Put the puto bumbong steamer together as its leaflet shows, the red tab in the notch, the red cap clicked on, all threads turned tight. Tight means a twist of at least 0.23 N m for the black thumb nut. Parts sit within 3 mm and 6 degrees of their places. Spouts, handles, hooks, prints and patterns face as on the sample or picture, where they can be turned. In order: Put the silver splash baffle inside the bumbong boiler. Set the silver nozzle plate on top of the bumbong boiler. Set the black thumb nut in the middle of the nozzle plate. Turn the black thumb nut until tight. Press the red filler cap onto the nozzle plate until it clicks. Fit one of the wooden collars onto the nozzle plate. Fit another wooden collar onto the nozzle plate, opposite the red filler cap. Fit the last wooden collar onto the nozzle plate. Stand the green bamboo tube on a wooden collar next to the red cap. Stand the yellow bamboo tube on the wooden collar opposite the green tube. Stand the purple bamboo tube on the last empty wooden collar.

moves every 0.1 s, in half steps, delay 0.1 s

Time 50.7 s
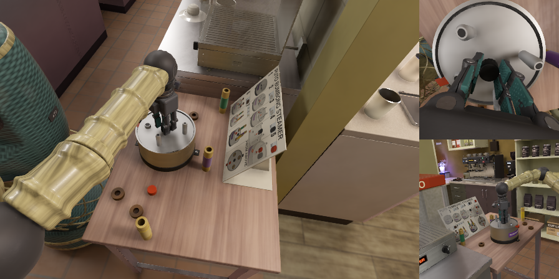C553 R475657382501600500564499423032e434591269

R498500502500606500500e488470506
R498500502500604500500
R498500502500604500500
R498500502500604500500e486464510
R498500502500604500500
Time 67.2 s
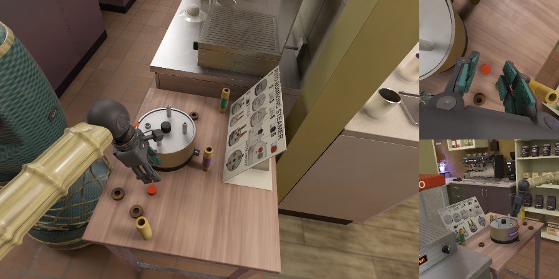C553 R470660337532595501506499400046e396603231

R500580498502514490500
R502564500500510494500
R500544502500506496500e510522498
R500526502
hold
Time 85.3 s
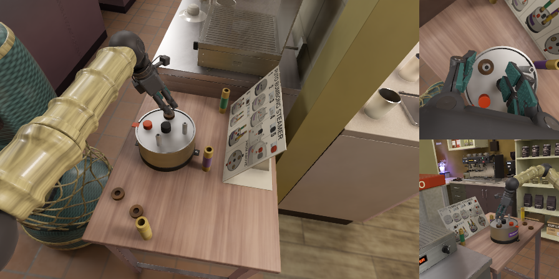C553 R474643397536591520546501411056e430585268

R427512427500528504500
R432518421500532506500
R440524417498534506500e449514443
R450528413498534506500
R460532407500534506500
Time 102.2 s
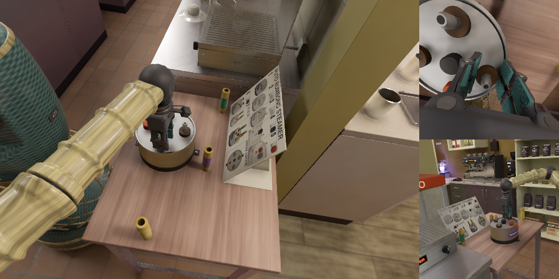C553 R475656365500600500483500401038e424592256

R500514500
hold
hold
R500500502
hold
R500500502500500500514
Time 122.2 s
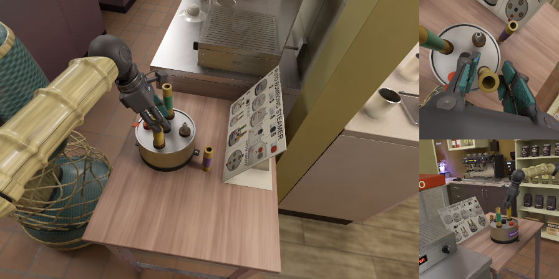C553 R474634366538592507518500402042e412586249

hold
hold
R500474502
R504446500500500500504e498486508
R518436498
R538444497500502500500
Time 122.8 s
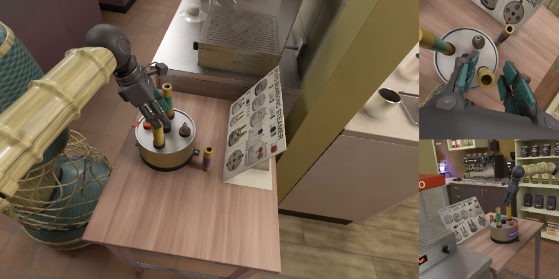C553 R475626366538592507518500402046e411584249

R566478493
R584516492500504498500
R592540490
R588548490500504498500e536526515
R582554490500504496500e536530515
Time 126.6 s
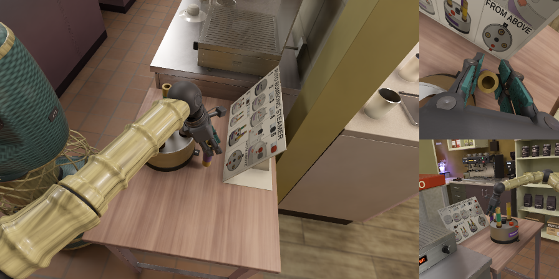C553 R515654362541591505513500401030e428597257

R476400522500492500500
R467406531500492500500
R457412539500492500500
R447426547498492500500
R443442551500494500500
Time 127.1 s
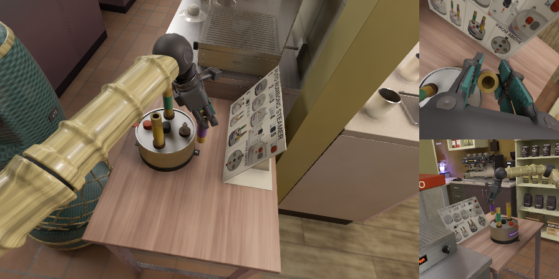C553 R508629368540591508519500402030e424586260

R447470549500496500500
R455492543500496502500e506488514
R474510525
R490518510
R496514502
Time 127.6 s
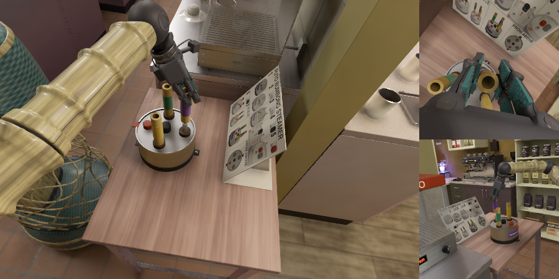C553 R494620380540591509524499403030e424579265

hold
R500500500
hold
hold
R502504502
R504508502
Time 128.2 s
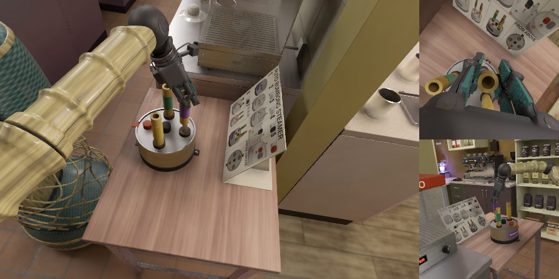C553 R494622380540591510524500403030e424580264

R502512502
R500514500
R500518500
R500520500
R500522500
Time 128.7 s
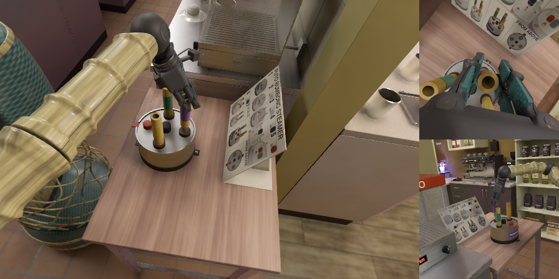C553 R494626380540591509524500403030e425581264

R500520502
R500522502
R500522500
R500518500
R500512500
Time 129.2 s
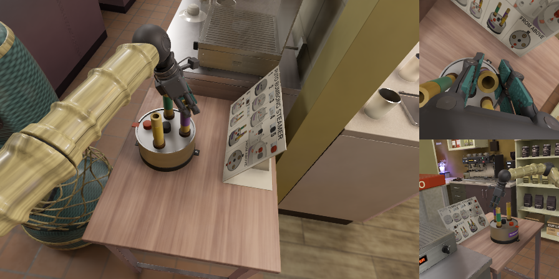C553 R494632380539591510524500403030e426583264

R500508500
hold
hold
R500502502500500500512
hold
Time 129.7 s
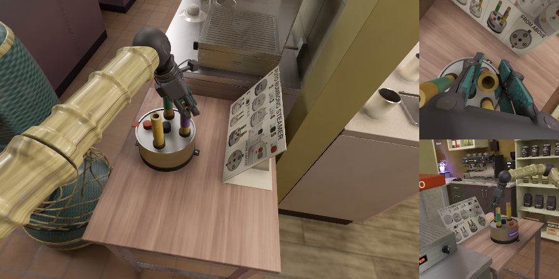C553 R494634380540591510524500403030e426584263

hold
hold
hold
hold
R498474500
R498448500e492486504
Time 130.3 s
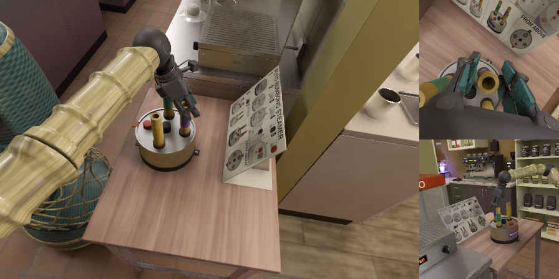C553 R494634380539591510524500403042e426584263

R496426502e490478506
R490418500498500500525e486472506
R466422493
R440440487
R428454483
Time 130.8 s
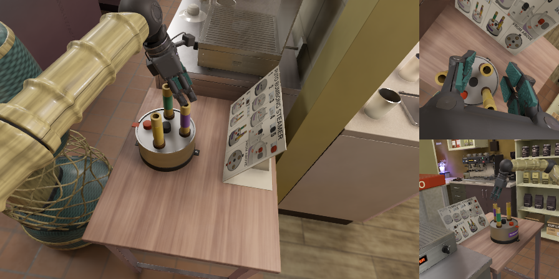C553 R489614379540591509524499403068e422578264

R428470483500500500500
R438484487
R448490489
R462496491
R476498496500500500500
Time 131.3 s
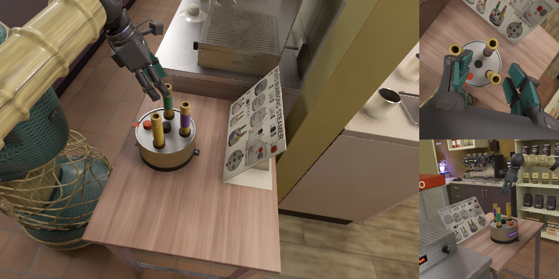C553 R472607375540591509524499403067e412574257

hold
R498500500
hold
hold
hold
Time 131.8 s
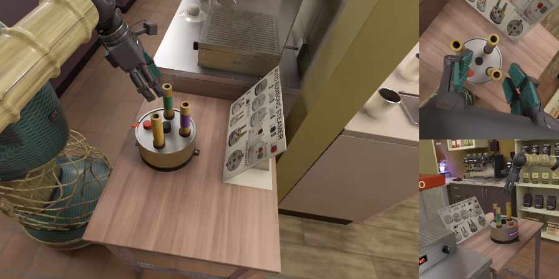C553 R470607374540591509524499403067e410574256

R500500502
hold
hold
hold
hold
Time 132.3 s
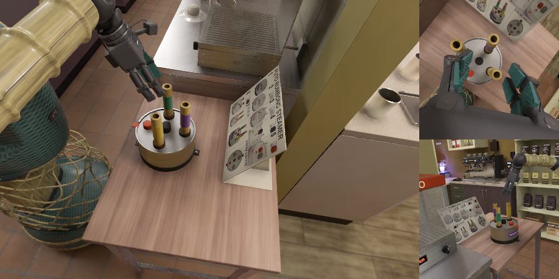C553 R470607374540591509524499403067e410574256

done
